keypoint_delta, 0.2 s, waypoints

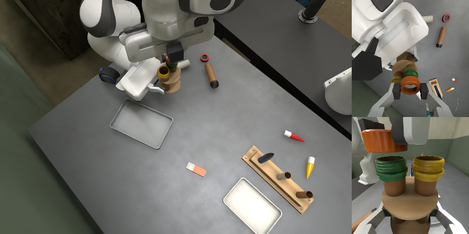R -41 570 322, 82 0 -57, -57 0 -82, 58. L -30 473 336, 0 100 0, 95 0 31, 31. Camera 1591, -3 94 34, 100 4 0

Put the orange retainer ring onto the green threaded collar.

R500500500497500496502500504 L500501499496501499504501502
